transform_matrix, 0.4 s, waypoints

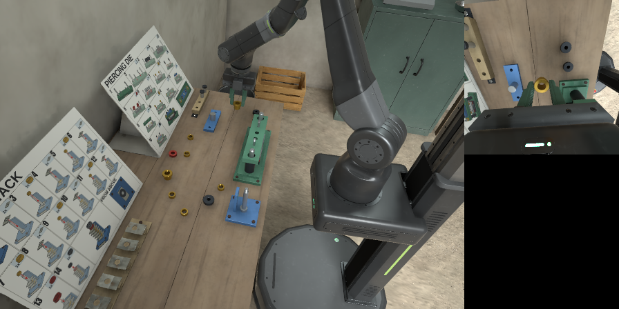R 455 -307 93, 0 0 -100, -100 7 0, 31. Base. Camera 381 665 775, 6 -71 -70, -99 -14 6
matrix: -0.073 -0.997 0.002 0.455 -0.997 0.073 -0.004 -0.307 0.004 -0.002 -1.000 0.093; gripper: 0.031
base: 0.000 0.000 0.000

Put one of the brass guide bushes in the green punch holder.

matrix: -0.074 -0.997 -0.002 0.384 -0.997 0.074 -0.001 -0.248 0.001 0.002 -1.000 0.181; gripper: 0.021
base: 0.000 0.000 -0.001
